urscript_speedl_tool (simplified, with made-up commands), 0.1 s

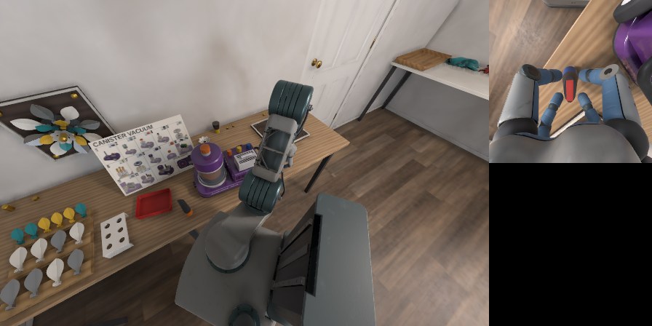R 207 709 565, 0 100 0, -42 0 91, 48, tips 0 -33 157, 34 0 158, 0 34 157, -34 0 158. Base. Head -69 52. Camera 785, 0 79 62, 100 0 0

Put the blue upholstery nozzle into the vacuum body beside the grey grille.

speedl(in_tool([0.000, 0.000, 0.000, 0.00, 0.00, 0.00]), a=5)
rq_move(182)
set_thumb([0.000, 0.033, 0.000])
set_index([-0.033, 0.000, 0.005])
set_middle([0.000, -0.022, 0.000])
set_ring([0.024, 0.000, 0.000])
set_base([0.000, 0.000, 0.00])
set_head([0.00, 0.00])
